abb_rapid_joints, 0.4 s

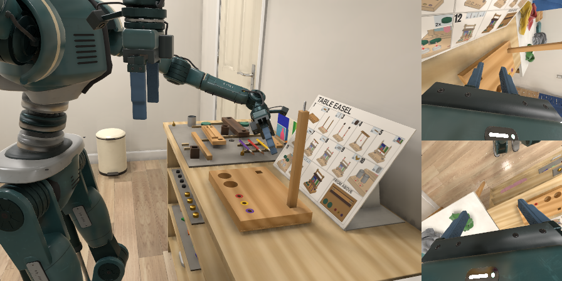R joints -11 125 25 134 122 -74 50, 303 -265 353, 0 0 -100, 0 100 0, 110. L joints 60 32 -69 42 -52 62 -31, 620 195 112, 22 -78 -58, -36 -62 70, 36. Torso joints 481. Base. Camera 411 -822 483, 1 94 -33, 100 1 4
T_ROB_R: MoveAbsJ [-11.1,125.0,24.5,133.9,122.4,-73.9,50.3], vmax, fine, tool0;
T_ROB_R: g_MoveTo 110.0;
T_ROB_L: MoveAbsJ [59.6,32.0,-68.9,41.5,-52.2,61.8,-31.3], vmax, fine, tool0;
T_ROB_L: g_MoveTo 36.1;
Set_torso [481.2];
Set_base [0.0,0.0,0.0];

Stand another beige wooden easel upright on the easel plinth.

T_ROB_L: MoveAbsJ [52.0,46.2,-69.3,52.1,-46.6,61.7,-10.7], vmax, fine, tool0;
Set_base [-0.1,0.0,0.0];
